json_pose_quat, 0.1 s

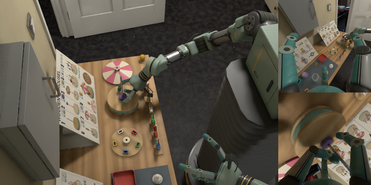R 593 -303 54, 64 11 -76, 75 11 65, 62, tips 0 28 102, 38 21 148, -39 21 149. L 424 251 451, 67 -70 -25, -61 -71 34, 142, tips 0 82 147, 71 -41 147, -71 -41 147. Base. Camera 649 609 1406, -8 -56 -82, -99 17 -2
{"right": {"position": [0.593, -0.303, 0.054], "rotation": [0.222, 0.611, 0.712, 0.266], "gripper": 0.062, "thumb": [0.000, 0.028, 0.102], "index": [0.038, 0.021, 0.148], "middle": [-0.039, 0.021, 0.149]}, "left": {"position": [0.424, 0.251, 0.451], "rotation": [0.337, 0.770, -0.174, 0.513], "gripper": 0.142, "thumb": [0.000, 0.082, 0.147], "index": [0.071, -0.041, 0.147], "middle": [-0.071, -0.041, 0.147]}, "base": [0.000, 0.000, 0.000]}

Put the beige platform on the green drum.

{"right": {"gripper": 0.060, "thumb": [0.000, 0.029, 0.102], "index": [0.038, 0.022, 0.147], "middle": [-0.037, 0.021, 0.147]}}
